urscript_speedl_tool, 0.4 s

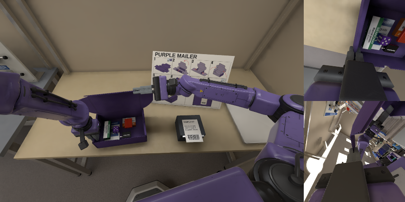R -63 383 351, -99 -1 -14, 10 69 -72, 2. L -266 583 240, 0 100 0, 99 0 14, 9. Base. Head -16 52. Camera 645, 0 79 62, 100 0 0

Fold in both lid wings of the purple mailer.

speedl(in_tool([0.018, 0.067, -0.001, -0.01, 0.00, -1.35]), a=5) # right
rq_move(255) # right
speedl(in_tool([0.000, 0.000, 0.000, 0.00, 0.00, 0.00]), a=5) # left
rq_move(254) # left
set_base([0.000, 0.000, 0.000])
set_head([0.00, 0.00])
